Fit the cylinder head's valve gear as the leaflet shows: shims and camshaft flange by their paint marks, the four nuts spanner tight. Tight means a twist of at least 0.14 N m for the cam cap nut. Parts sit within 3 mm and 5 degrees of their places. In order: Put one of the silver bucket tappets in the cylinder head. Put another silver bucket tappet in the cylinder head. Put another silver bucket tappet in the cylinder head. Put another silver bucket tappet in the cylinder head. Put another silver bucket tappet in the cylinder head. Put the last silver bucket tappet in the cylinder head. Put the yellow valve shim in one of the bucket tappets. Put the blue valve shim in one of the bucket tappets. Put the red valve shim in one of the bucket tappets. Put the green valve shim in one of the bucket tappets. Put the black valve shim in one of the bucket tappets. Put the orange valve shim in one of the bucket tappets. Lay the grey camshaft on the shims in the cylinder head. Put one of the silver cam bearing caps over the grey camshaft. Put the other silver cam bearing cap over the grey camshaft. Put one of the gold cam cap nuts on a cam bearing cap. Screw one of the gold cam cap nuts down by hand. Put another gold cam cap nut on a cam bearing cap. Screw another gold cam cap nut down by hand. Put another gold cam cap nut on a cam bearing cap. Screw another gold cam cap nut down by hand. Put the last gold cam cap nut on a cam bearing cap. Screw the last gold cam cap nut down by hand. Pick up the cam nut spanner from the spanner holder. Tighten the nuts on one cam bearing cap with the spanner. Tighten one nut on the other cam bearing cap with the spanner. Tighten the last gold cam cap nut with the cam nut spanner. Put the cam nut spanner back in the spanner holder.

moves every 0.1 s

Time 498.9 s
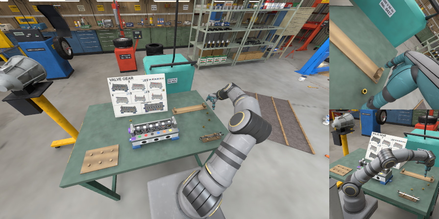C544 R583633400501600500477500597058t513490603i513585605m505536563e566572303

R512521514500498500500t500512501i500489500
R513531515t500515501
R511535513500498500500t499513500i499491499
R508534510t499512500i499488500
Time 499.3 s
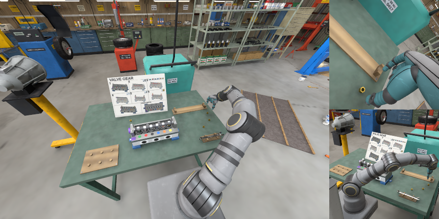C544 R586639404500600500475500597040t513503605i513574605m505536563e569579308

R505526507t500512500i500488500
R503518504t500511500i500489500
R502510502t500509500i500495500
Rt500499500i500497500
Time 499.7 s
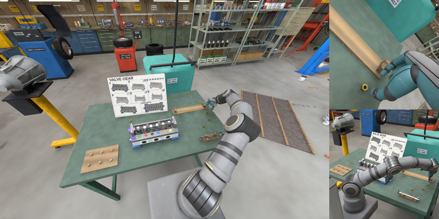C544 R588648406500600500474500597018t512518605i513559605m505536563e570583310

Rt501506499i501490498m500500498
Rt500503500i500498500m500501500
Rt501508499i501494499m500500499
Rt500501500i500504501m500500501
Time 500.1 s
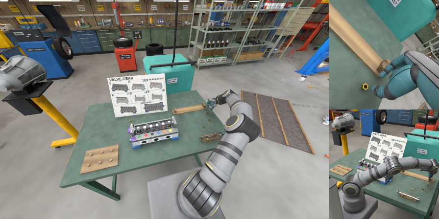C544 R588648406500600500474500597011t513522604i513554605m505537562e570584310

R499501500t500499500
R499508499500499501500
R500516499500498501500i499501500
R500525498500497501500
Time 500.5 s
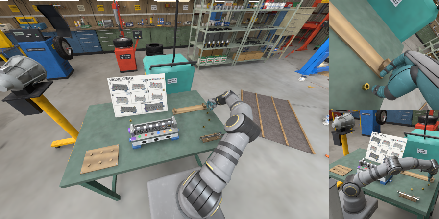C544 R588650406500600500474500596013t513521604i513557605m505536562e571584310

R500530499
R500528499
R500523499t500502500i500497500
R500514500t500505500i500495500
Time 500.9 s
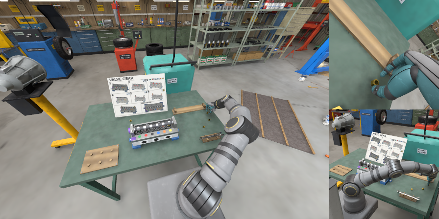C544 R588658405499600500472500596013t513521604i513557605m505536562e573588311

R500508500i500495500
R499504500t500504500i501494500
Rt500504500i501494500
Ri501494500
